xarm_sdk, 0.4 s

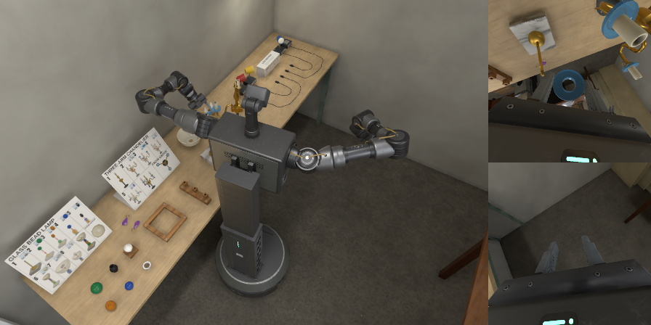R 538 -481 328, 57 -29 -77, -47 -88 -1, 46. L 364 448 302, 4 -58 -81, 78 -49 39, 57. Base. Camera -828 -419 1752, 52 28 -80, 43 -90 -4
right.set_servo_cartesian([538.1, -480.7, 328.2, -179.0, -39.6, -28.8])
right.set_gripper_position(357)
left.set_servo_cartesian([363.7, 448.0, 302.2, 154.2, 25.8, 45.9])
left.set_gripper_position(438)
base.move(0.0, 0.0, 0.0)

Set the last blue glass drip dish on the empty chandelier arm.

right.set_servo_cartesian([538.3, -480.9, 328.0, -178.9, -39.6, -28.8])
left.set_servo_cartesian([422.3, 448.7, 322.4, 147.0, 14.7, 30.7])
left.set_gripper_position(404)
